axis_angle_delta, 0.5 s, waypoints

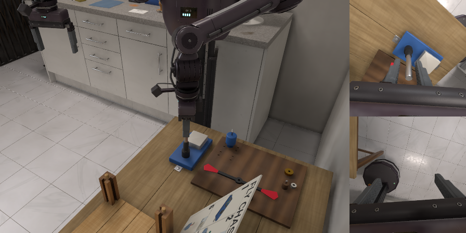R 414 -429 1125, 0 0 -100, 0 -100 0, 110. L 528 18 936, 0 0 -100, -99 -16 0, 31. Base. Camera 1183 109 1480, -79 -15 -60, -18 98 -1

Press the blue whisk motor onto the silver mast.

right position: 0.0 0.0 -0.1; rotation: 0.16 0.99 0.00 0.1
left position: -0.1 0.1 -0.1; gripper: 5.6
base: 0.0 0.0 0.0
